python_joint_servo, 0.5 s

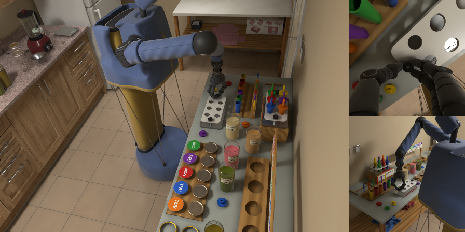R joints 111 5 -121 125 -54 2 -35, 508 81 85, -1 0 -100, -52 -86 0, 19, tips 0 -21 176, 15 20 178, -15 21 177. Torso joints 698. Base. Camera 1188 -1379 1397, -44 59 -68, 86 50 -11
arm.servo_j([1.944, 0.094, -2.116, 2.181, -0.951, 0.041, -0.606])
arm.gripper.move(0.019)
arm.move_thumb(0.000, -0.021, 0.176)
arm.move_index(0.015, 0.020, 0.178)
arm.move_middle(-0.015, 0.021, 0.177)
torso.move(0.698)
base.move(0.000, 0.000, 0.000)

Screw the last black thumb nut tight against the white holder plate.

arm.servo_j([1.892, 0.126, -2.058, 2.178, -1.033, 0.027, 0.356])
arm.gripper.move(0.004)
arm.move_thumb(0.000, -0.010, 0.172)
arm.move_index(0.015, 0.011, 0.175)
arm.move_middle(-0.015, 0.014, 0.175)
torso.move(0.697)
